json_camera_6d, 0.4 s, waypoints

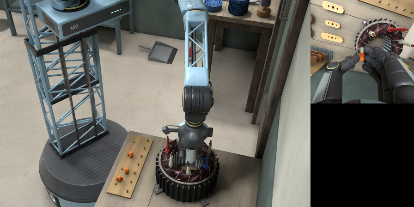R 124 191 1423, -1 74 68, 8 -67 73, 14, tips 0 -19 176, 30 12 177, 0 18 179, -30 11 176. Base. Camera 2140, 1 -73 -68
{"arm": {"position": [0.124, 0.191, 1.423], "rotation": [-0.997, -0.061, 0.048, 0.077, -0.675, 0.734], "gripper": 0.014, "thumb": [0.000, -0.019, 0.176], "index": [0.030, 0.012, 0.177], "middle": [0.000, 0.018, 0.179], "ring": [-0.030, 0.011, 0.176]}, "base": [0.000, 0.000, 0.000]}

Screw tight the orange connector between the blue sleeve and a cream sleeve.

{"arm": {"position": [0.124, 0.184, 1.416], "rotation": [-0.991, 0.080, -0.105, -0.131, -0.672, 0.729], "gripper": 0.021, "thumb": [0.000, -0.022, 0.175], "index": [0.030, 0.017, 0.177], "middle": [0.000, 0.023, 0.178], "ring": [-0.030, 0.015, 0.176]}, "base": [0.001, 0.000, 0.001]}
